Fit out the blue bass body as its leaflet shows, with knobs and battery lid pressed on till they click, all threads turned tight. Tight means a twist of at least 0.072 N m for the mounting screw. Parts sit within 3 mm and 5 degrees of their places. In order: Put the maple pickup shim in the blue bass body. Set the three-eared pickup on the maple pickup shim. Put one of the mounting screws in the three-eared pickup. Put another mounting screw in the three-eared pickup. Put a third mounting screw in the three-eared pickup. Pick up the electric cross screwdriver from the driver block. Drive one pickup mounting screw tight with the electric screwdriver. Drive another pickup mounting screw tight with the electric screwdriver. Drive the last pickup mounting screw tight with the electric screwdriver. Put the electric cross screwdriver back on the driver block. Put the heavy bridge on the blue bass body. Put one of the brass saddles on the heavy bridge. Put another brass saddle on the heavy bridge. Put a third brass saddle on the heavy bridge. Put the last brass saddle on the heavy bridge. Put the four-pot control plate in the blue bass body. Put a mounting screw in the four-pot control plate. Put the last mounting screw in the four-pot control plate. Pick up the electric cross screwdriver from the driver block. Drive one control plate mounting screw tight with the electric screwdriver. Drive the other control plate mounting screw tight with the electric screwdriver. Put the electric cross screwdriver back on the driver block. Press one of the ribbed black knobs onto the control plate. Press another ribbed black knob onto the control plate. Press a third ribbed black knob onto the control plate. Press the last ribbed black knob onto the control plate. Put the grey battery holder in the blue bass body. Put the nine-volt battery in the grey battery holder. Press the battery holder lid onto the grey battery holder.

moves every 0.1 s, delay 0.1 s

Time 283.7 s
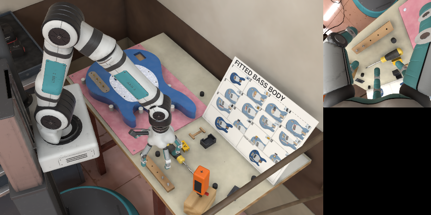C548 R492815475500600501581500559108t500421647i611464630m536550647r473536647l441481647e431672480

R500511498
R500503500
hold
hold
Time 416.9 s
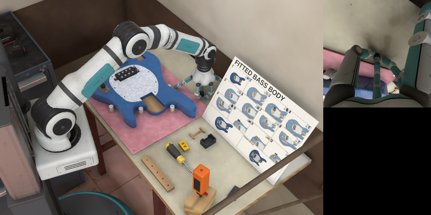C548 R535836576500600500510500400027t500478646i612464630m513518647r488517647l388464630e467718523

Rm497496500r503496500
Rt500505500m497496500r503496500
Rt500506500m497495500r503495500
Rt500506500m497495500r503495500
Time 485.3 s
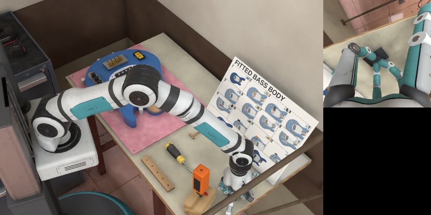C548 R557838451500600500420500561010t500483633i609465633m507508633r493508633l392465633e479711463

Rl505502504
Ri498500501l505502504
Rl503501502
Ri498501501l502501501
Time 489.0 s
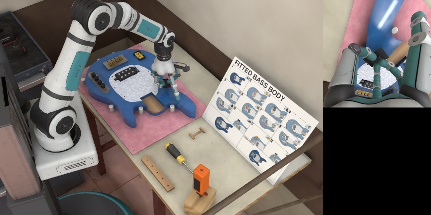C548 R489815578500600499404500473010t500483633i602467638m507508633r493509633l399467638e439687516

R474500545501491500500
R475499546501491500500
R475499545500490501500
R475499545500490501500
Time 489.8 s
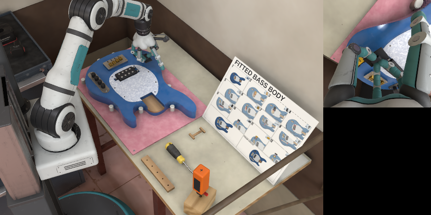C548 R468816619500600499416500446010t500483633i602467638m507508633r493509633l399467638e432701537

R479505536501492500500
R486508523501495500500
R493508511
R498504503501499500500
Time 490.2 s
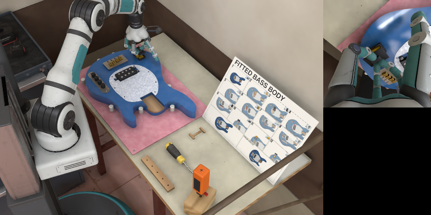C548 R463819628500600499420500441010t500483633i602467638m507508633r493509633l399467638e430708544

hold
hold
R499498498
hold
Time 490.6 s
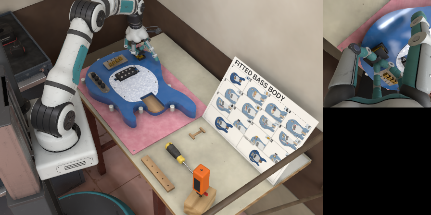C548 R462819628500600500420500440010t500483633i602467638m507508633r493509633l399467638e430708544

hold
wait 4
R500505499498500502500
R500510499497500503500
R501510498497500502500
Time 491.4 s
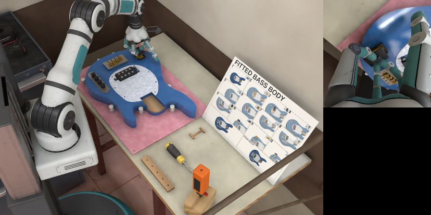C548 R462821628498600498420497440010t500483633i602467638m507508633r493509633l399467638e431711545

R500504499
R499501498
hold
Rt500502499
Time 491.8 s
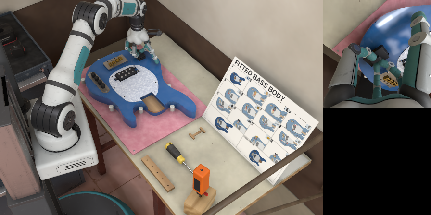C548 R463823628497600496420496440010t500484632i602467638m507508633r493509633l399467638e431713546

R500499499
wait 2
R500502499
R499505499
R499508499
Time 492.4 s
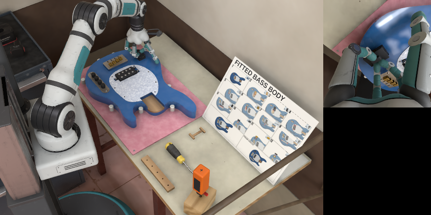C548 R463823628497600496420496440010t500484632i602467638m507509633r493509633l399467638e432713546

R499511498
R499514498
R499516498
hold
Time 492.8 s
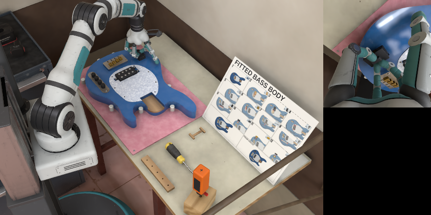C548 R463824628498600497420497440010t500484630i602467638m507509632r493509632l399467638e432713546

hold
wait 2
R499511498
R499506498
R499503498
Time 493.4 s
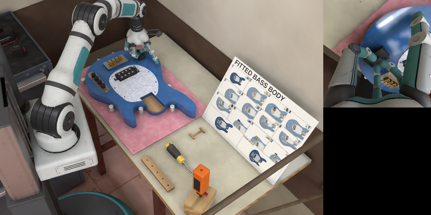C548 R463824628498600497420496440010t500484630i602467638m507509632r493509632l399467638e432713546

R499500498
hold
hold
hold
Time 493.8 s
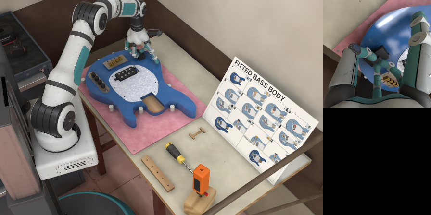C548 R463823628497600496420496440010t500484631i602467638m507509632r494509633l399467638e432713546

Rt500501500m499499499r501498499
Rt500500499m500500499r501500500
Rt500499500m500501500r500501500
Rm501501500r499501500
Rt500498500r499502500
Rm501502500r498502500
Rt500494501i501500500m504505501r496505501l499500500
Rt500492502i506498496m506509501r494508501l494498496
Rt500491503i508497494m506510501r494508501l492497494
Rt500492503i507497494m505509501r495507501l492497494
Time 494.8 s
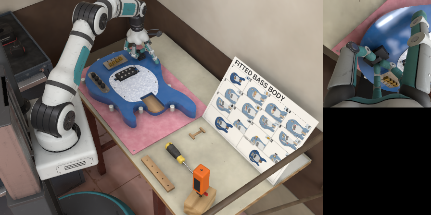C548 R463824628497600496420496440025t500478630i607466635m512516632r488516632l394466635e432713546

R500500499t500493504l494498495
Rt500501502i504499496m500500501r500501500l496499496
Rt500504499i502500498m497496498r503496498l499500499
Rt500509496i498501502m494492495r506492495l502501502
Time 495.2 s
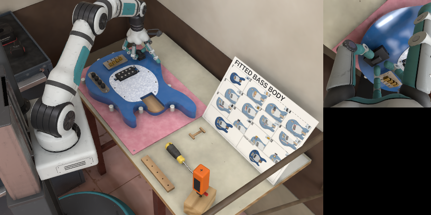C548 R463823628497600496420496440031t500477631i610464631m514520633r487518632l389464631e432713546

Rt500512492i496501504m492488491r508489492l505501504
Rt500509494i494502505l506502505
Rt500506497i494502505m495490494r503496498l507502505
Rt500504499i494502504m496490495r500500502l506502505
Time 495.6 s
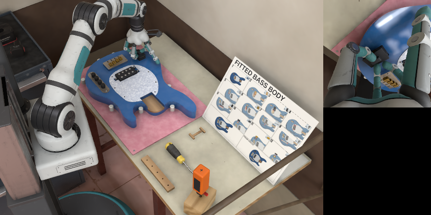C548 R463824628497600496420495440018t500483628i606466636m511519631r494509626l395466636e432713546

Rt500502500i495501503m497492496r499501503l506502504
Rt500500501i496501503m499493497r498502503l506502504
R500497499t500499501i494502504m499494497r497503502
R500491499t500498502i496502503m500495498r497504503l503501502
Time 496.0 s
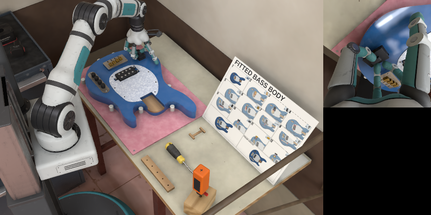C548 R463824628497600496420495440019t500483629i600467640m511519633r493510629l402468641e432713546

R500485499t500498501i501500499m500496498l501500500
R500482500502500499500t500500501m500499500r498503502l499499499
R500482500502500498500t500498502i513496490m501502502r497504502l487496490
R500482500502500498500l487496491
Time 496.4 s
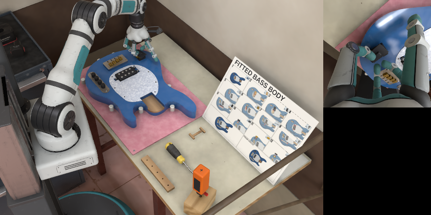C548 R463817629499600498420498440022t500481632i601467639m511515632r489515632l401468640e431709544

R500486500502500499500i510496492l488496491
R500492500i507498494l493498494
R500497499
hold
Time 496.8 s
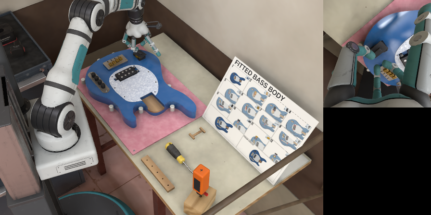C548 R463813629500600500420500440026t500479633i613464630m512517633r488517633l390464632e430707543

Rl497499497
hold
hold
R499499498
R499499497
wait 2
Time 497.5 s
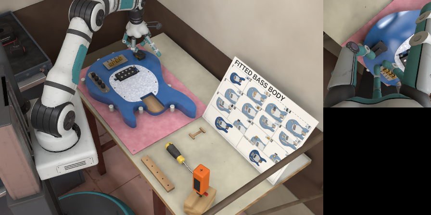C548 R463813629500600500420500440026t500479633i613464630m512517633r488517633l389464631e430707542

hold
Rt500503501i495501504m500500502r500500502l502501502
Rt500515504i477508517m500500510r501500511l519508514
Rt500531504i447520526m503506519r501502518l552522526
Rt500538498i433526521m501503518r499505518l571529522
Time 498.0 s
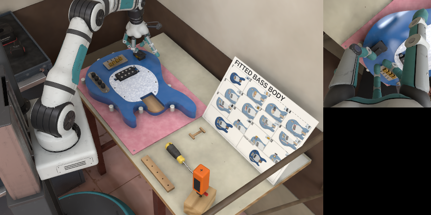C548 R463813629500600500420500440019t500494638i590472646m514519644r487519644l408472646e430707542

Rt500531493i442522511m501502511r501502511l563525510
Rt500517493i468512501m498498503r498505505l539515501
Rt500505497i485505499m498497500r503497500l512505499
Rt500501499i494502499m499499500r501499499l505501499
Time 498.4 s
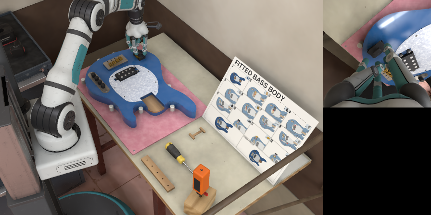C548 R463813629500600500420500440035t500523632i532494657m514521654r486524655l468496656e430707542

Rt500496503i488503491m497495492r504493491l509500491
Rt500485510i491500474m496494475r501496474l511499475
Rt500482512i498497457m501501460r497500460l505496458
Rt500484510i505495464m505506465r495506466l497495464
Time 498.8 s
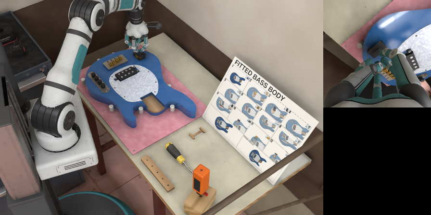C548 R463813629500600500420500440021t500515638i518495623m514514626r486516625l482495624e430707542

Rt500487508i508496477m503508478r497506479l492495477
Rt500491505i506497492m503506490r498504493l496498491
Ri504499496r498503497l497499497
Rt500496502r499502496l498500498
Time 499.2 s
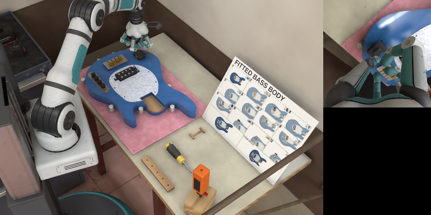C548 R463813629500600500420500440020t500501646i525492609m516521609r484522610l475492609e430707542

Rr499501497
hold
Rm500500499
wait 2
R501501497500492500500
R501503496500485500500
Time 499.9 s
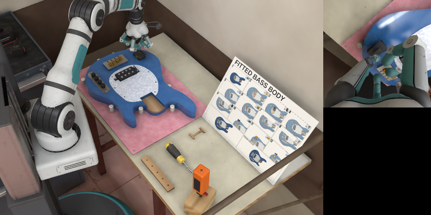C548 R463814628500600500423499436020t500500646i526492608m516522608r484522608l474492608e430707542

R501503497500489500500
hold
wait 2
Rt500495502i502499505m501501504r500501504l499499505
Rt500474509i516494524m506508521r495508521l485494525
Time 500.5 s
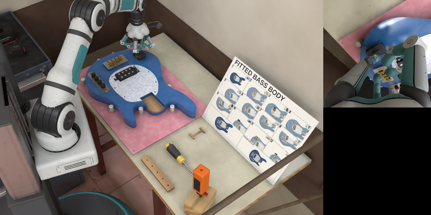C548 R464815628500600499429499429020t500500646i526492608m516522608r484522608l474492608e430707543

Rt500442509i547484536m520527537r481527537l451484536
Rt500429501i576475519m529540533r471540533l428477522
Rt500442494i564479502m530542517r469542517l434479500
Ri539487488
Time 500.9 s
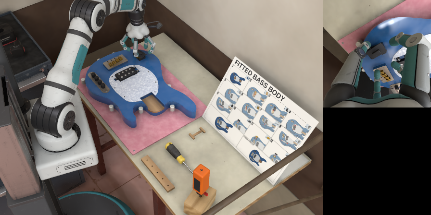C548 R464815628500600499429499429131t500428653i594469641m543559648r457560648l408470642e430707543

Rt500482494i516495490m509513499r490513498l483494490
Rt500491496
Rt500494497i505499496l495498496
Rt500506500i503499498m497496501r503496501l497499498
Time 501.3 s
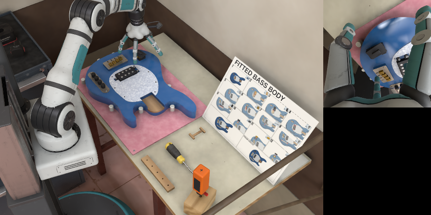C548 R464815628500600500429499429158t500410647i609464632m553572647r447573647l391464632e430707543

Rt500528507m488483506r512483506
Rt500533507m488483505r512483505
Rt500533504m488483504r512483504
Rt500533500m487483502r512483502
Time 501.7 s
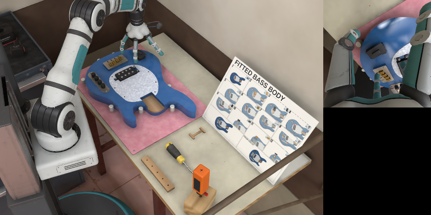C548 R464815628500600500429499429114t500443654i612464630m541556652r459556652l389464631e430707543

Rt500528497m487483501r512483501
Rt500521495m488483499r512483499
Rt500514494m488483498r512483498
Rt500508496m488483497r512484497
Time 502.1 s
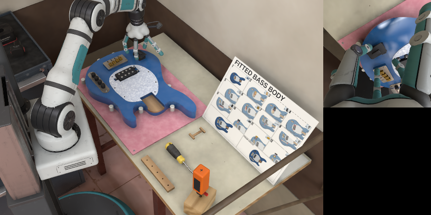C548 R464815628500600500429499429066t500471650i611464630m528538652r472538652l389464631e430707543

Rm488484495r512484495
Rt500502499m491488495r510487495
Rr506492497
hold
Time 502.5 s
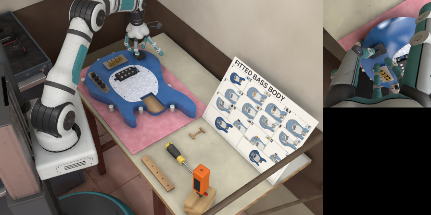C548 R464815628500600499429499429032t500478647i611464630m514520647r486520647l389464631e430707543

Rt500482496i501500499m498497486r502497486l498500498
Rt500485492
Rt500492489
Rt500504489
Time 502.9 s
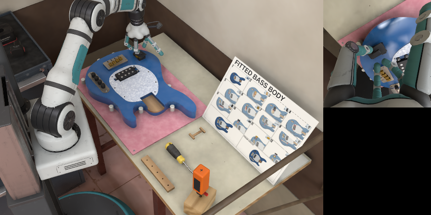C548 R464815628500600499429499429034t500464639i612464630m512516634r488516634l387464629e430707543

Rt500508493m501501499
Rt500508497
Rt500508500
Rt500500501
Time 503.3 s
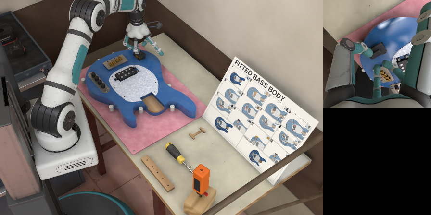C548 R464815628500600499429499429030t500473633i612464630m512517633r488517633l387464629e430707543

Rt500500498i499500501m498498498r502498498l502500502
Rt500503500i500500499m500501500r500501500l500499500
Rt500505500m500501500
Rm501501501
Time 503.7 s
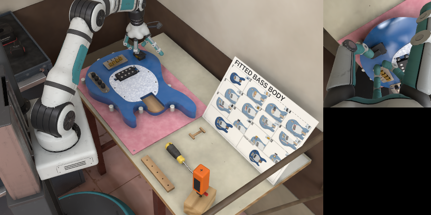C548 R464815628500600499429499429027t500476633i611464630m512516632r488516632l387463629e430707543

hold
hold
R499505498i501500500l500501500
R499512498501499500500
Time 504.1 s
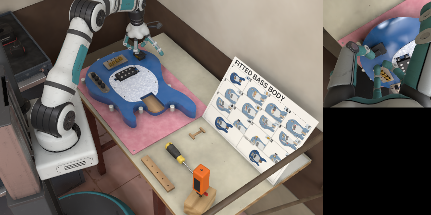C548 R464816628500600500429499429027t500479633i613464629m512517633r488517633l387463629e431707543

R499514499i499500501
R499511499i499500501
R499510499500500499500
R499509499
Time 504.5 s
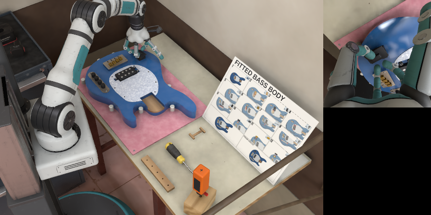C548 R464822628500600500430500429027t500479633i612463629m512517633r488517633l387464629e431710544

hold
R500500499
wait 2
Rt500502500m499498500r501498500
Rt500505500m497496500r503495500
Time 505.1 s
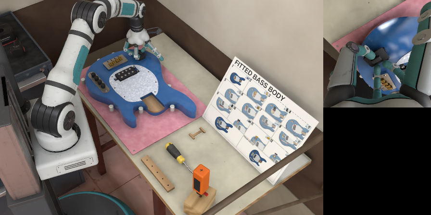C548 R464823628500600500430500429026t500479633i613463629m512517633r488517633l387464629e431710545

Rm497496500
R499499498t500505500m497496500r503496500
Rt500505500m497496500r503496500
Rt500499500m497496500r503496500
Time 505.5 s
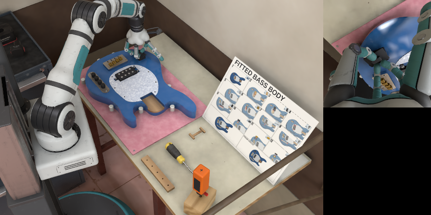C548 R464823628500600500430500429014t500485633i613463629m509512633r491512633l387464629e431710545

Rm498498500r503495500
Rm500500499r503495499
Rt500501499m499499499r501499499
Rt500504498i498501502m498498498r501499498l502500502
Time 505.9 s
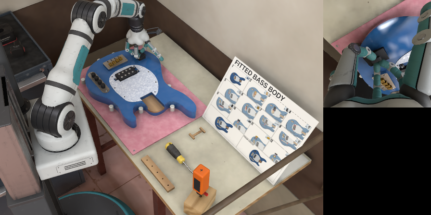C548 R464823628500600500430500429012t500483633i613463629m508511633r494508633l387464629e431710545

Ri495502504l505501505
Ri494502505l506502505
Rt500502499i494502505m499498499
Rl503501503
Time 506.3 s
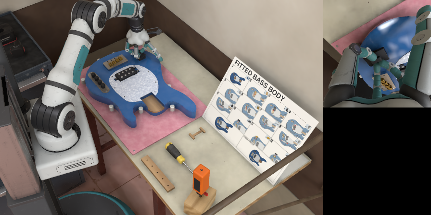C548 R464823628500600500430500429011t500484632i606466635m507510632r493509633l393466634e431710545

Ri496501503l505501504
Ri496501503
Rl502501501
hold
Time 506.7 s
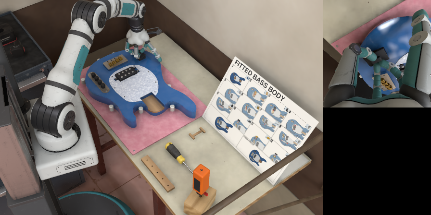C548 R464823628500600500430500429011t500484632i602467638m507510632r493509633l397467637e431710545

Rl501500500
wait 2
R499495499
R499492499500501500500
R498490499500504500500
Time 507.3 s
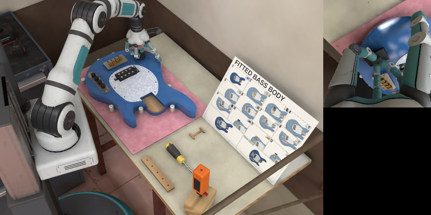C548 R464822628500600500430500429011t500484632i602467638m507510632r493509633l398466637e431710544

R497490499500506500500
R498493499500505500500
R499497499
hold
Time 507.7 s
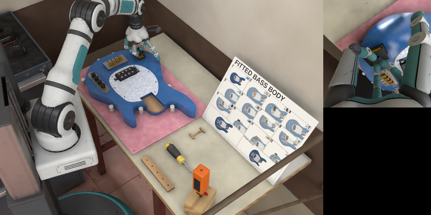C548 R463819628500600500425500434011t500484632i602467638m507510632r493509633l398466637e430708544

hold
R500504499500500502500
R500510499499501504500
R500510499499501504500m498498498r501499499l501501501
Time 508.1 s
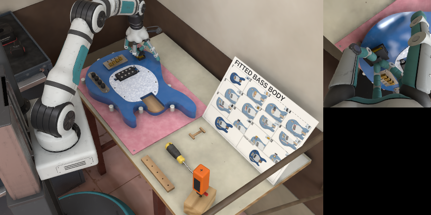C548 R463822628496600499425496435011t500484632i602467638m507510632r493509633l398466637e431711545

R500505499
hold
hold
hold
